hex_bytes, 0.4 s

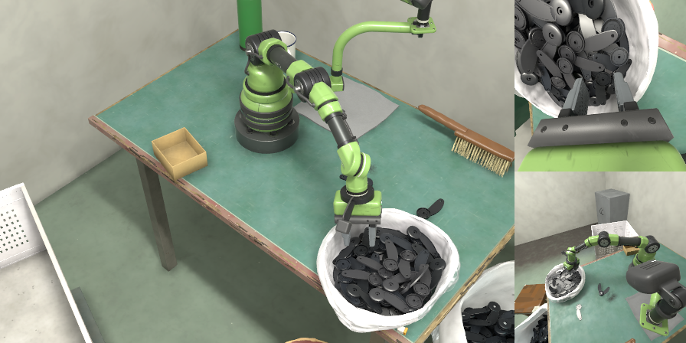R 181 1068 849, 9 96 -27, -97 14 18, 43. Camera 1165, -3 71 70, 100 4 0

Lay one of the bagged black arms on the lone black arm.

7CA8148F18008008008BC
